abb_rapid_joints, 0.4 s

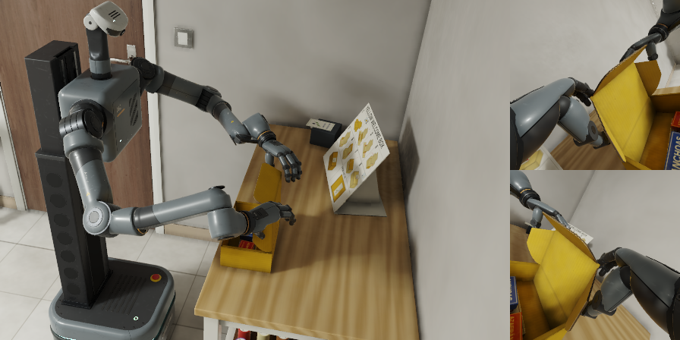R joints 28 46 2 85 95 -62 -38, 675 -299 967, 29 48 -83, 64 55 54, 69, tips 16 4 124, 27 89 124, 6 90 125, -16 89 121. L joints 51 40 -55 99 36 -27 39, 667 -58 971, 31 -47 -82, -66 52 -54, 69, tips 17 -4 124, 28 -90 124, 6 -90 125, -16 -90 121. Torso joints 604. Base. Camera 777 -1459 1870, -12 84 -53, 98 18 6
T_ROB_R: MoveAbsJ [27.7,46.4,1.6,85.2,95.4,-62.5,-38.0], vmax, fine, tool0;
T_ROB_R: g_MoveTo 69.5;
T_ROB_R: Set_thumb [16.3,3.6,124.0];
T_ROB_R: Set_index [27.5,89.4,124.2];
T_ROB_R: Set_middle [5.6,89.7,124.8];
T_ROB_R: Set_ring [-16.4,89.3,121.2];
T_ROB_L: MoveAbsJ [51.3,40.1,-54.9,98.6,36.4,-27.3,39.1], vmax, fine, tool0;
T_ROB_L: g_MoveTo 69.5;
T_ROB_L: Set_thumb [16.8,-3.9,123.6];
T_ROB_L: Set_index [27.5,-89.7,124.3];
T_ROB_L: Set_middle [5.6,-90.0,124.6];
T_ROB_L: Set_ring [-16.4,-89.8,121.4];
Set_torso [603.5];
Set_base [0.0,0.0,0.0];

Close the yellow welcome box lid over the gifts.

T_ROB_R: MoveAbsJ [23.3,45.1,1.2,93.3,92.5,-58.0,-36.0], vmax, fine, tool0;
T_ROB_R: g_MoveTo 68.9;
T_ROB_R: Set_thumb [16.5,3.7,124.0];
T_ROB_R: Set_index [27.7,89.6,124.2];
T_ROB_R: Set_middle [5.6,89.7,124.1];
T_ROB_R: Set_ring [-16.7,89.5,121.2];
T_ROB_L: MoveAbsJ [49.0,34.1,-53.6,98.1,26.5,-30.4,41.7], vmax, fine, tool0;
T_ROB_L: Set_thumb [16.9,-3.5,123.1];
T_ROB_L: Set_index [27.3,-89.8,124.2];
T_ROB_L: Set_middle [5.6,-89.8,124.6];
T_ROB_L: Set_ring [-16.2,-90.0,120.5];
Set_base [-0.1,0.0,0.0];
